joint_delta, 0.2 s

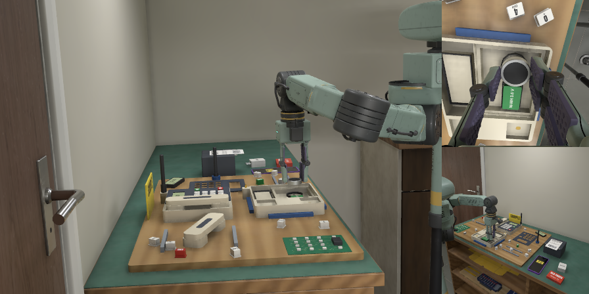R joints -58 99 72 137 71 95 4, 530 -67 79, 0 -1 -100, -100 -8 0, 38. Torso joints 595. Base. Camera 745 1412 436, -1 -98 -18, -100 2 -5

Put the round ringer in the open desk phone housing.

R493498503501503503507494 B500500500
